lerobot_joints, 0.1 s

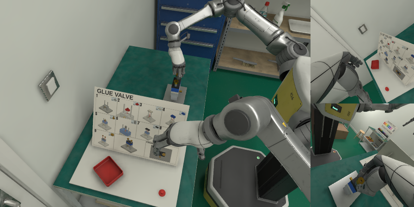R joints 100 58 -112 79 -25 69 79, 606 -165 160, 0 0 -100, -45 89 0, 19, tips 15 32 134, 27 66 136, 7 68 136, -11 43 71. L joints 127 104 -94 120 99 -78 42, 526 422 414, 0 0 -100, -100 0 0, 104, tips 9 10 133, 25 -112 135, 7 -113 135, -11 -113 131. Torso joints 642. Base. Camera 537 730 963, 13 -63 -77, -97 -23 2
{"right_j1.pos": 100.2, "right_j2.pos": 58.4, "right_j3.pos": -112.1, "right_j4.pos": 79.3, "right_j5.pos": -24.6, "right_j6.pos": 69.5, "right_j7.pos": 78.6, "right_grip.pos": 18, "right_thumb_x.pos": 15.4, "right_thumb_y.pos": 31.8, "right_thumb_z.pos": 134.5, "right_index_x.pos": 26.6, "right_index_y.pos": 65.6, "right_index_z.pos": 136.0, "right_middle_x.pos": 6.7, "right_middle_y.pos": 67.9, "right_middle_z.pos": 136.0, "right_ring_x.pos": -10.7, "right_ring_y.pos": 43.2, "right_ring_z.pos": 71.5, "left_j1.pos": 127.0, "left_j2.pos": 103.7, "left_j3.pos": -93.8, "left_j4.pos": 119.5, "left_j5.pos": 99.1, "left_j6.pos": -78.2, "left_j7.pos": 42.1, "left_grip.pos": 100, "left_thumb_x.pos": 8.8, "left_thumb_y.pos": 9.9, "left_thumb_z.pos": 133.1, "left_index_x.pos": 24.9, "left_index_y.pos": -112.5, "left_index_z.pos": 134.8, "left_middle_x.pos": 6.5, "left_middle_y.pos": -112.6, "left_middle_z.pos": 135.3, "left_ring_x.pos": -11.4, "left_ring_y.pos": -113.3, "left_ring_z.pos": 131.3, "t1.pos": 642.1, "forward.pos": 0.0, "left.pos": 0.0, "turn_left.pos": 0.0}

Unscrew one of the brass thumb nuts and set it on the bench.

{"right_j1.pos": 99.7, "right_j2.pos": 55.9, "right_j3.pos": -111.3, "right_j4.pos": 75.6, "right_j5.pos": -25.6, "right_j6.pos": 75.9, "right_j7.pos": 72.1, "right_grip.pos": 2, "right_thumb_x.pos": 16.9, "right_thumb_y.pos": 51.8, "right_thumb_z.pos": 127.9, "right_index_x.pos": 24.0, "right_index_y.pos": 56.7, "right_index_z.pos": 132.4, "right_middle_x.pos": 6.2, "right_middle_y.pos": 59.0, "right_middle_z.pos": 131.4, "right_ring_x.pos": -10.7, "right_ring_y.pos": 43.2, "right_ring_z.pos": 68.5, "left_j1.pos": 127.0, "left_j2.pos": 103.6, "left_j3.pos": -93.8, "left_j4.pos": 119.5, "left_j5.pos": 99.1, "left_j6.pos": -78.2, "left_j7.pos": 42.1, "left_grip.pos": 100, "left_thumb_x.pos": 8.8, "left_thumb_y.pos": 9.9, "left_thumb_z.pos": 133.1, "left_index_x.pos": 24.9, "left_index_y.pos": -112.5, "left_index_z.pos": 134.8, "left_middle_x.pos": 6.5, "left_middle_y.pos": -112.6, "left_middle_z.pos": 135.3, "left_ring_x.pos": -11.4, "left_ring_y.pos": -113.3, "left_ring_z.pos": 131.3, "t1.pos": 642.0, "forward.pos": 0.0, "left.pos": 0.0, "turn_left.pos": 0.0}
